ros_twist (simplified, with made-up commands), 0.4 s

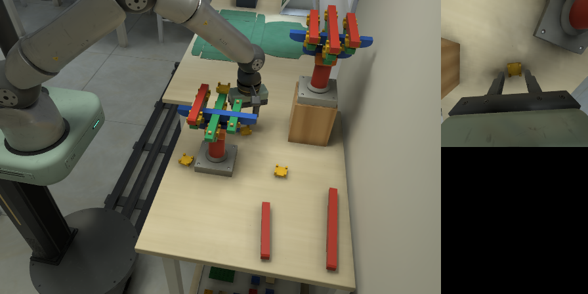R 573 258 800, 0 0 -100, -90 -43 0, 44. Base. Camera 658 -592 1524, -14 70 -70, 98 20 1

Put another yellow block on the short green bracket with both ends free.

twist: {linear: {x: -0.001, y: 0.002, z: -0.073}, angular: {x: 0.00, y: 0.00, z: 0.00}}
gripper: {position: 0.044}
cmd_vel: {linear: {x: 0.000, y: 0.000}, angular: {z: 0.000}}
